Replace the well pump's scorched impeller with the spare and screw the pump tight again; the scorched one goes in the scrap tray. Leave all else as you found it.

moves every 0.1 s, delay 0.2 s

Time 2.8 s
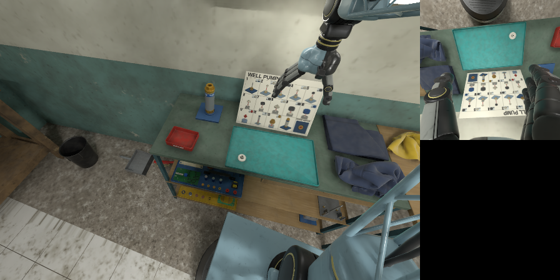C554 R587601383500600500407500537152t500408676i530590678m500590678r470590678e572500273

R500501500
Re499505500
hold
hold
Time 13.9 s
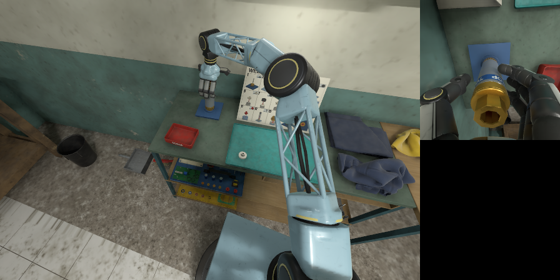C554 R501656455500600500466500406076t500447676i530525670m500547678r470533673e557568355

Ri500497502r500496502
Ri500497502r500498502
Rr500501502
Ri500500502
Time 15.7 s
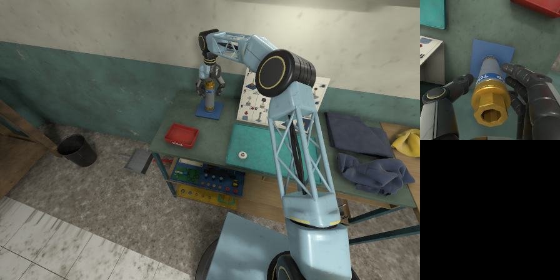C554 R501656454500600500400500508068t500453676i530531678m500544678r470531678e550564352

R500500500500545500500
R500500500500546499500
R500499500500546499500
R499499501500546500500
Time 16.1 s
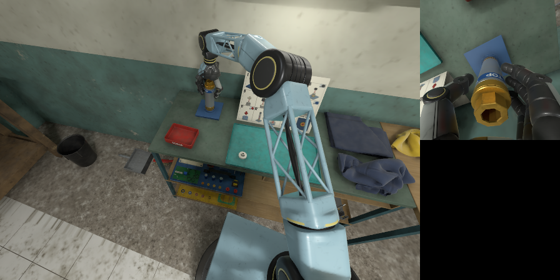C554 R501656454500600500431500572068t500453676i530531678m500544678r470531678e545562350

R499500501500546500500
R500500500500546500500
R500500500500546500500
R501500501500546500500
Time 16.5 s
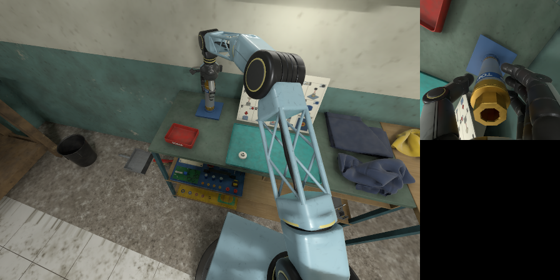C554 R500656455500600500490500599068t500453676i530531678m500544678r470531678e540561349

R501500501500547500500e493499498
R500500500500547500500
R501499500500548499500
R501500500500548499500
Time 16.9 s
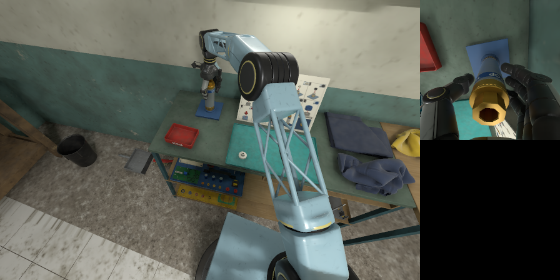C554 R500656455500600499553501585068t500453676i530531678m500544678r470531678e536561348

R500500501500547500500
R502500501501547500500
R501499500500548500500
R501500499500548499500
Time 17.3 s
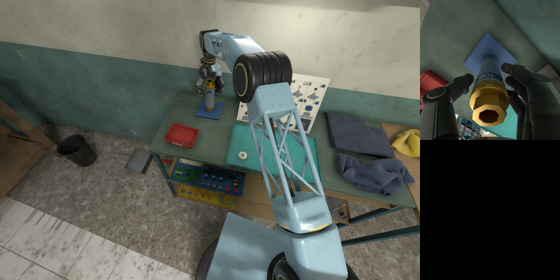C554 R501656455500600499591500540068t500453676i530531678m500544678r470531678e532561347

R501500500500547499500
R501499500500534500500
R500499500500516500500
hold
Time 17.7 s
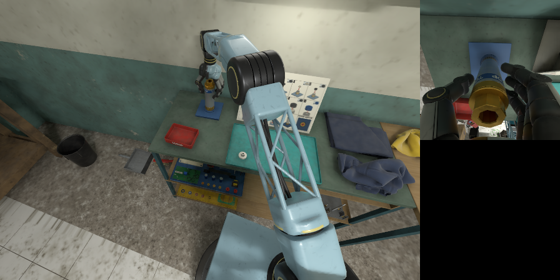C554 R501656455500600500594500466068t500453676i530531678m500544678r470531678e528560346

R500500499
hold
Rt500504500i500496500m500496500r500496500
Rt500513501i500490498m500494502r500490499
